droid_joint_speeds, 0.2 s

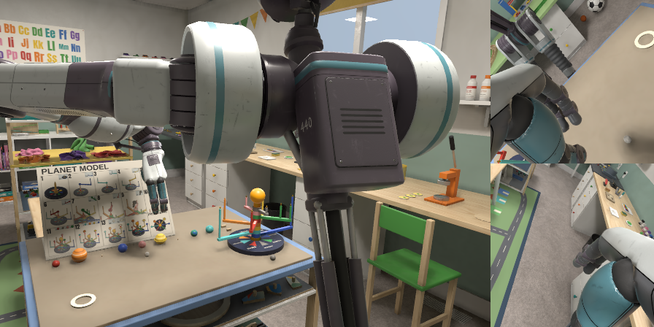R joints 98 54 -62 82 -117 70 -155, 884 -410 352, 1 0 -100, 100 0 1, 119, tips 21 -14 152, 30 130 154, 6 130 155. L joints 114 58 -106 109 116 -86 -128, 546 263 181, 13 -13 -98, 98 15 10, 29, tips 21 -33 154, 34 -82 155, 9 -83 154. Torso joints 485. Camera -546 316 536, 94 -29 -20, -29 -96 3

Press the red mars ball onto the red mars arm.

[-0.01, 0.00, -0.01, -0.01, 0.00, -0.01, 0.00, 0.00, 0.000, 0.000, 0.000, 0.000, 0.000, 0.000, 0.000, 0.000, 0.000, -0.11, 0.34, -0.08, -0.28, 0.06, -0.04, -0.07, 0.75, 0.000, 0.000, 0.000, 0.000, 0.000, 0.000, 0.000, 0.000, 0.000, 0.004]
